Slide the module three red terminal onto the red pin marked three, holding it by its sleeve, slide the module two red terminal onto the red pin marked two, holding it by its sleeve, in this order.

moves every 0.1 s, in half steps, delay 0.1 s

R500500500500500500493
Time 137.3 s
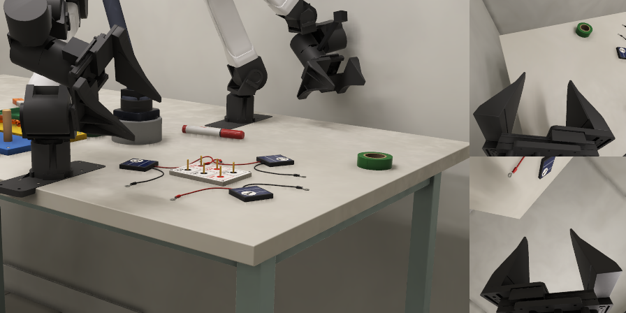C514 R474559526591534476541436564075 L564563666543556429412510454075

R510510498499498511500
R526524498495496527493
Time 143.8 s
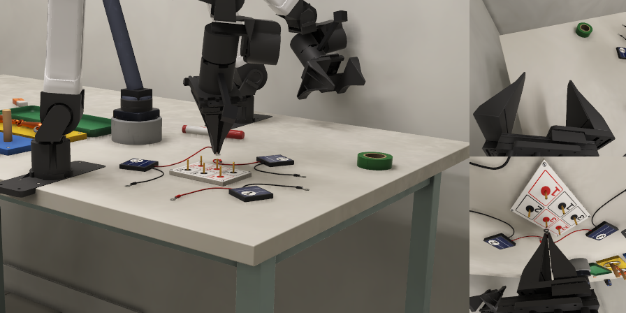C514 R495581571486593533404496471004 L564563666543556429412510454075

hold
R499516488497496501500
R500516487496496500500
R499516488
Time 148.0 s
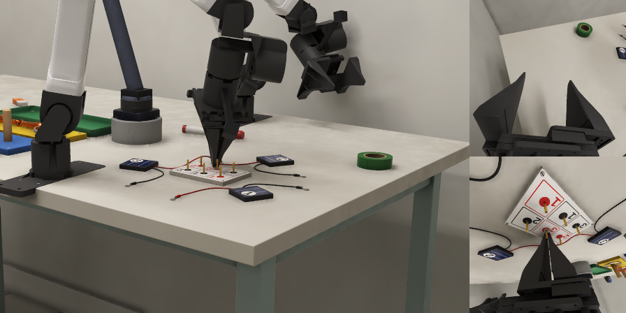C514 R494587571480592534404490472004 L564563666543556429412510454075

R495522502
hold
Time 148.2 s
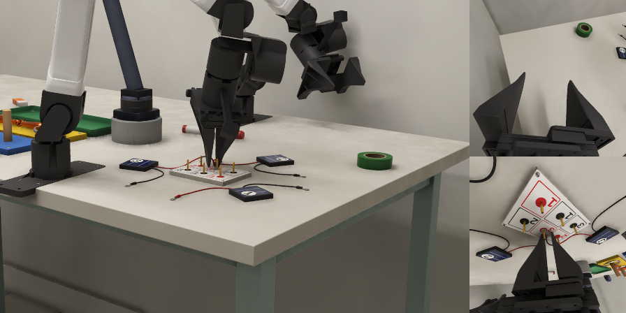C514 R493586571479592534404489473013 L564563666543556429412510454075

R524508506504502493500
R571480511508500471500
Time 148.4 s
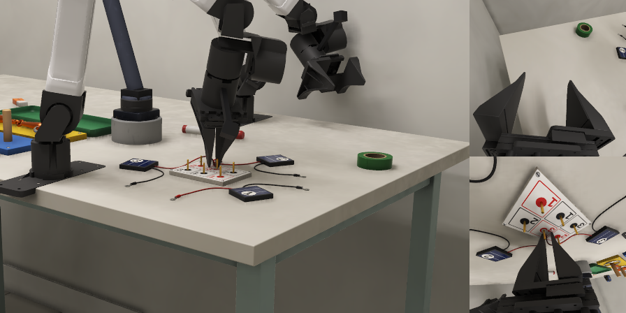C514 R493586571479592534404489473013 L564563666543556429412510454075

R601450518514500442500
R615418521519504411500
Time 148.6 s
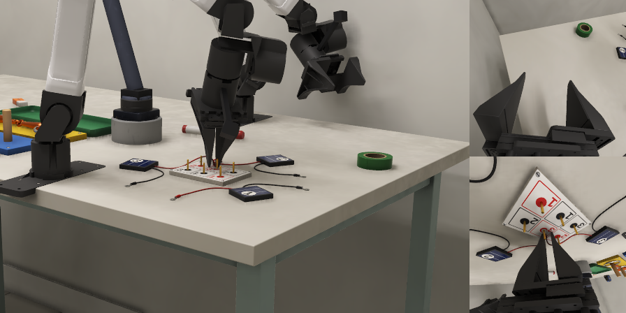C514 R494586571480592534404489473013 L564563666543556429412510454075

R578406524522506399500
R525412531523508397500
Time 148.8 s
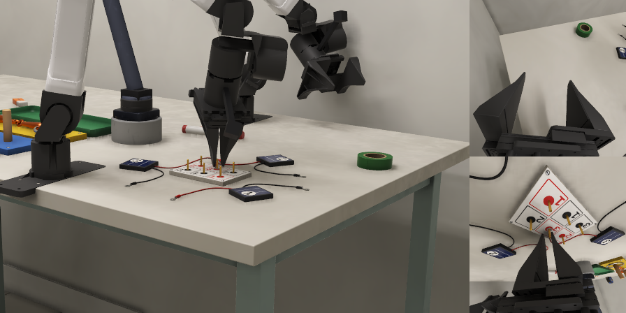C514 R496586572485592536404495473013 L564563666543556429412510454075

R458442535516508438505
R380502537502506510500
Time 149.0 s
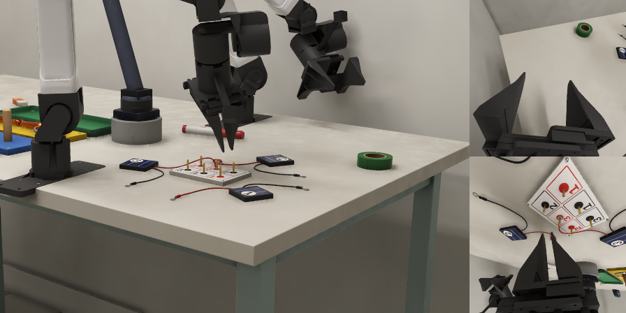C514 R501577573512591541406524475013 L564563666543556429412510454075

R388528548490502560506
R449518557480500575500
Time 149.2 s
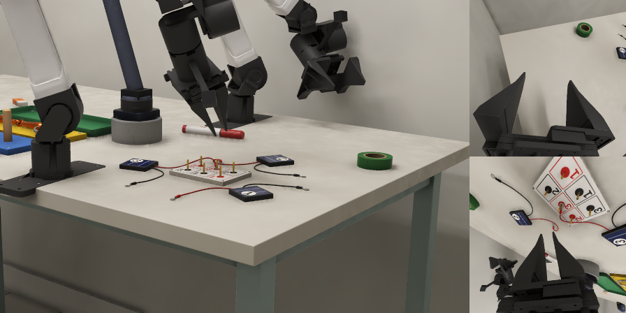C514 R495574576523587543410536476018 L564563666543556429412510454075

R517508556474502568505
R584502559477502540500
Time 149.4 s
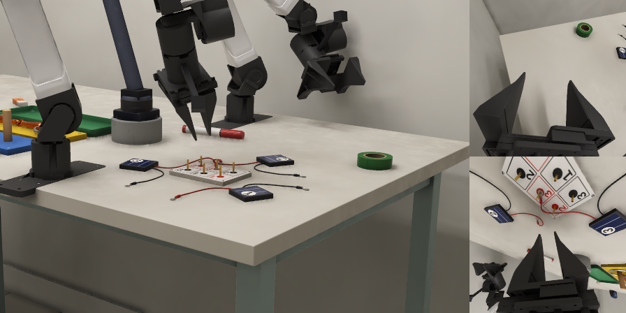C514 R487578581505591541406518472023 L564563666543556429412510454075

R584518547483502520500
R528544521485502521500
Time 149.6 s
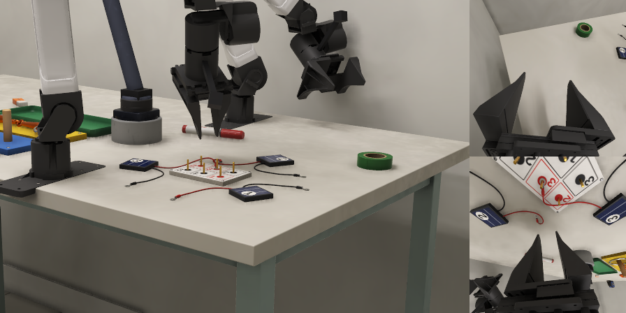C514 R494577586494593536405505470028 L564563666543556429412510454075

R482552500486502522500
hold
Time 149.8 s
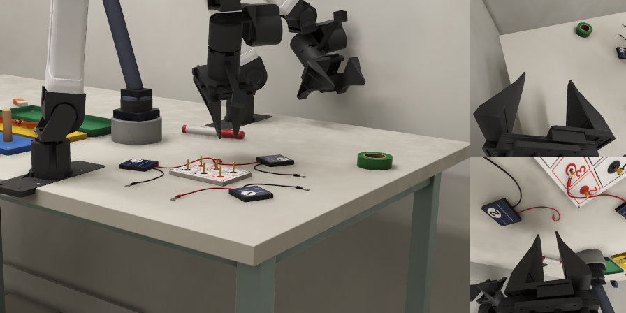C514 R499579589490594534405501470028 L564563666543556429412510454075

R479522492493502510503
R481518493
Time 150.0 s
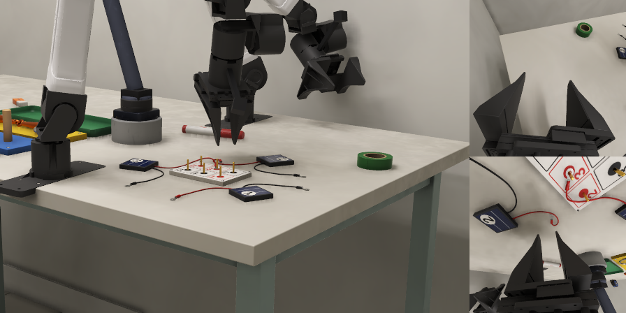C514 R498581589487594532405498470028 L564563666543556429412510454075

R483518494494502508500
hold
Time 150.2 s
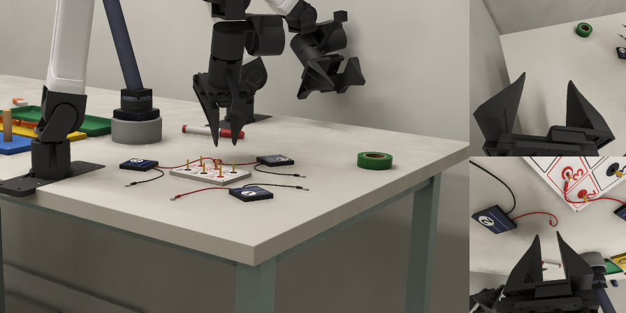C514 R498582589487594532405497470031 L564563666543556429412510454075

hold
R496518503499516502490
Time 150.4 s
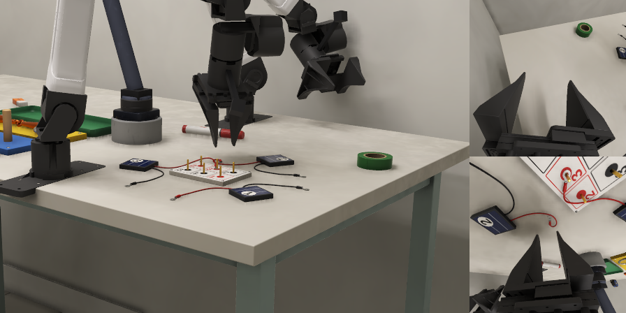C514 R498582589487594532405497470031 L564563666543556429412510454075

R505520512504528497480
R504522513506532496500
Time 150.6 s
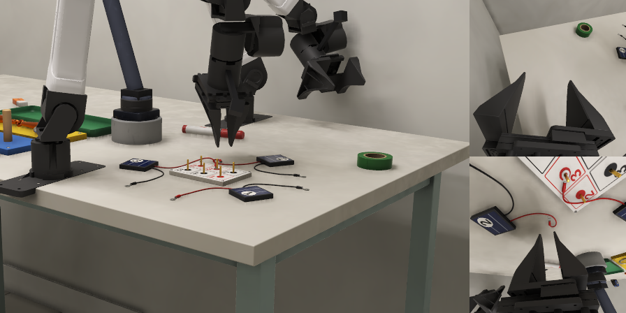C514 R498582589487594532404496471022 L564563666543556429412510454075

R502522514507528495500
R498524513505520498500
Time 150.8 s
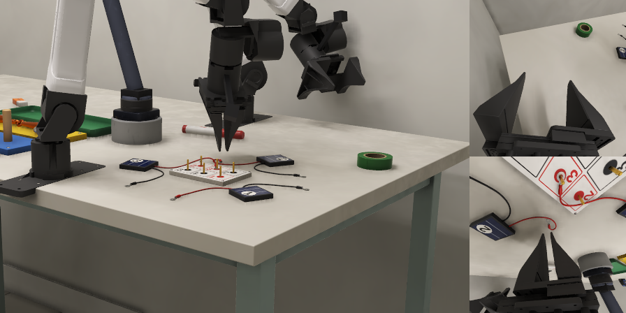C514 R497584589489594533402496479011 L564563666543556429412510454075

R493526510504514500500
R493526510504508502500
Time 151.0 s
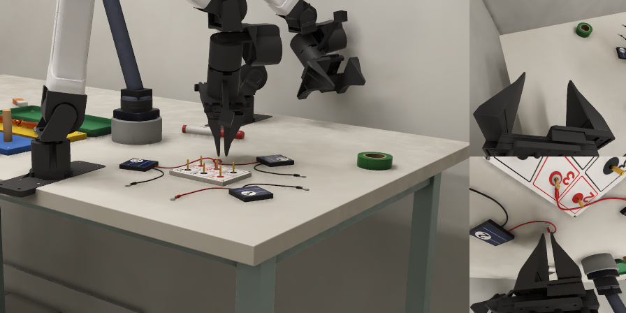C514 R497586589490594534402495483011 L564563666543556429412510454075

R491528509503506504500
R489526508502504505500
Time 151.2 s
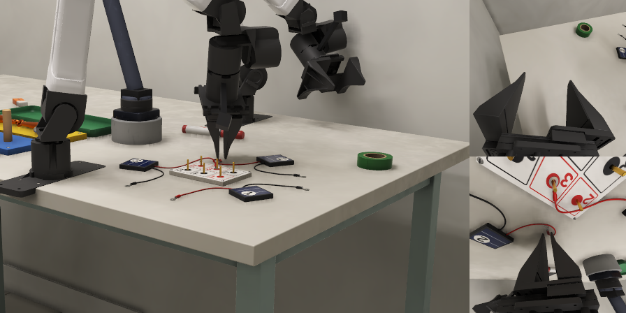C514 R497588589490594534401495485011 L564563666543556429412510454075

R489524508
hold
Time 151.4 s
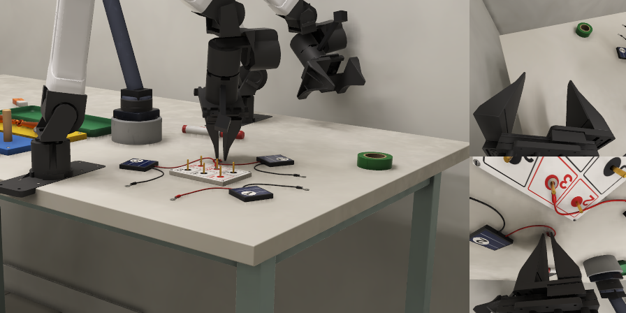C514 R497588589491594534401496485011 L564563666543556429412510454075

hold
hold
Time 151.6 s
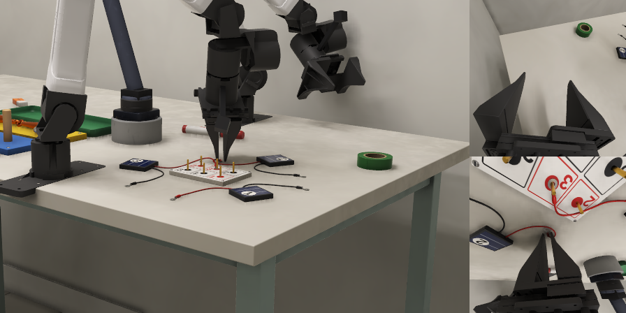C514 R496589589491594534401496486011 L564563666543556429412510454075

R489518508
R490516506
R494508504501500503500
R497500501500500500489
R498498499
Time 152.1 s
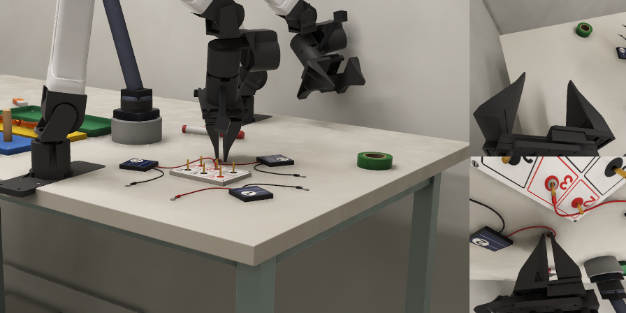C514 R497589589491594534401496486011 L564563666543556429412510454075

hold
hold
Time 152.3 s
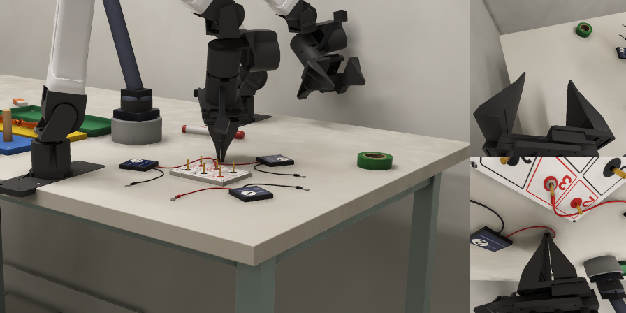C514 R496589589491594534401495486004 L564563666543556429412510454075

R502496501500502500500
R508476502497516496500
R514458503496534495500
R518450500495556493500
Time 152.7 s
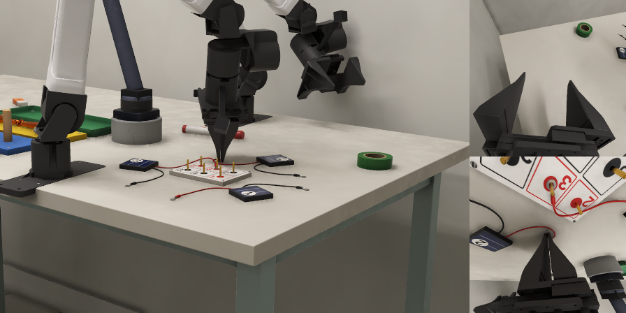C514 R496589589491594534401495486004 L564563666543556429412510454075

R523444498496572491500
R524448492497586489500
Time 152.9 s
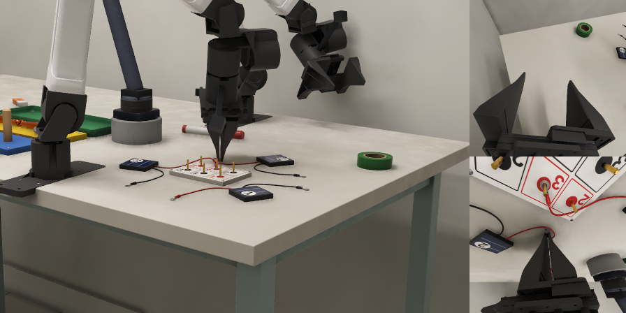C514 R496588589493594534400494495004 L564563666543556429412510454075

R529458483497596487500
R527468478497604487500
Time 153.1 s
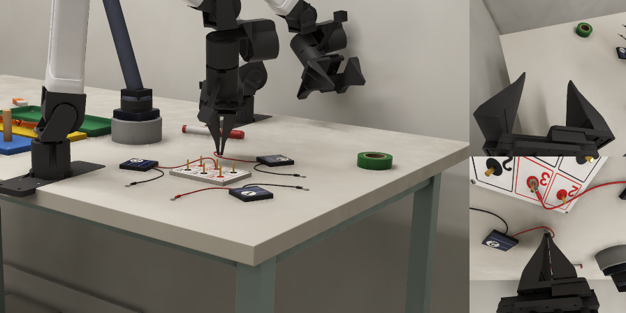C514 R497584588499594533401495511004 L564563666543556429412510454075

R521474472498606490500
R510484467499606493500
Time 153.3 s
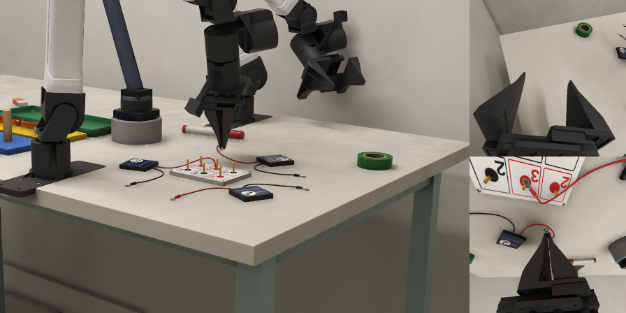C514 R499582588508594532405497531004 L564563666543556429412510454075

R500490464498606495500
R497494462498606495500
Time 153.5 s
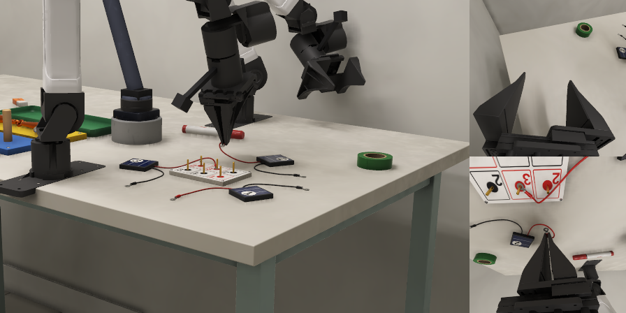C514 R499581586515594529414498551004 L564563666543556429412510454075

R494496463497606496500
R494496463498606495500
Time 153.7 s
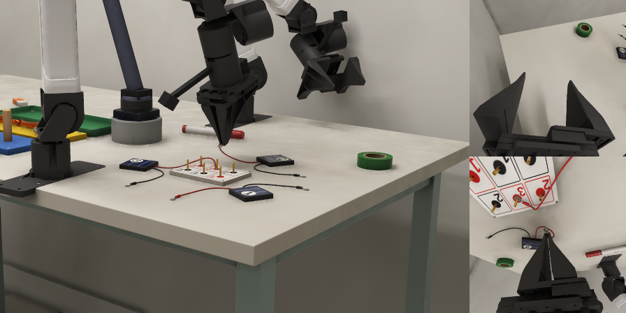C514 R498580584521595525427499568004 L564563666543556429412510454075

R492496462497606496500
R486498461497602496500
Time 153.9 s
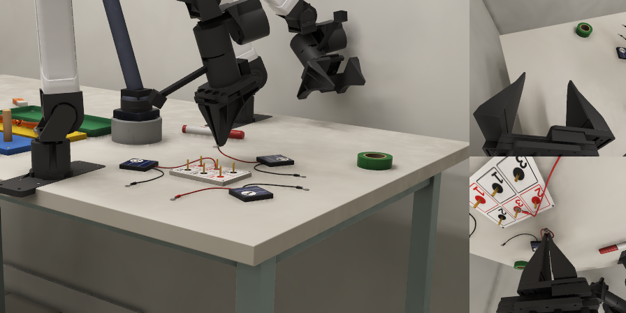C514 R497580582525595519443499582004 L564563666543556429412510454075

R480498460496596498500
R474498462497588501500
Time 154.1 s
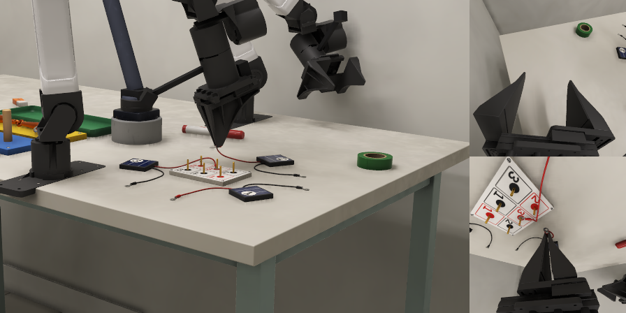C514 R496580580528595512462499593004 L564563666543556429412510454075

R473500466497576501500
R473500468496564503500
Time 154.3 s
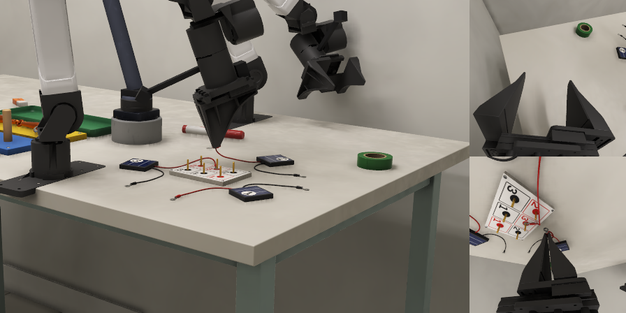C514 R495580578530595506481500598004 L564563666543556429412510454075

R474500471496552503500
R481500475497542501500
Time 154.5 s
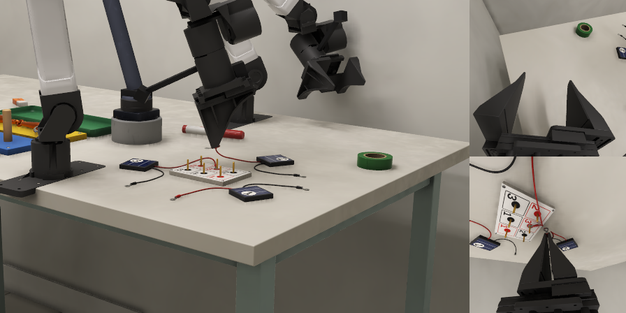C514 R495580576531595502495500600004 L564563666543556429412510454075

R489500478499532497500
R494500481501524494500
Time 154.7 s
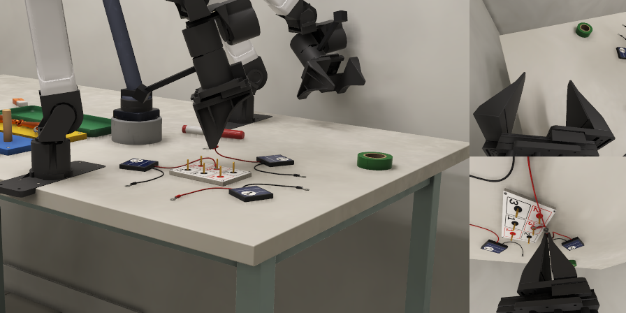C514 R494580575531595499505500600004 L564563666543556429412510454075

R497502483499518493500
R497504483498510495500
